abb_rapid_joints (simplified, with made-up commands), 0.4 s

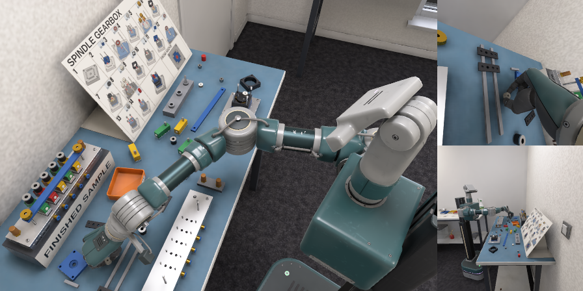R joints 89 -19 -95 62 -108 52 -163, 505 366 15, 15 -6 -99, 38 93 0, 4, tips 15 34 124, 16 60 125, 7 44 66, -10 41 59, -22 41 53. Torso joints 602. Base. Camera 86 461 915, 35 -50 -79, -81 -58 0
MoveAbsJ [88.8,-18.8,-94.6,61.7,-108.3,52.0,-163.3], v10, fine, tool0;
g_MoveTo 3.6;
Set_thumb [15.3,33.8,123.8];
Set_index [15.5,60.5,125.1];
Set_middle [6.6,44.3,65.6];
Set_ring [-9.6,40.8,58.8];
Set_little [-21.6,40.7,53.2];
Set_torso [602.4];
Set_base [0.0,0.0,0.0];

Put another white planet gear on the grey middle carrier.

MoveAbsJ [93.7,-15.0,-92.4,67.8,-107.3,56.3,-158.5], v150, fine, tool0;
g_MoveTo 0.0;
Set_thumb [15.3,35.8,122.8];
Set_index [15.5,56.5,124.1];
Set_middle [6.6,44.3,66.4];
Set_ring [-10.1,41.7,58.8];
Set_little [-21.5,41.7,52.3];
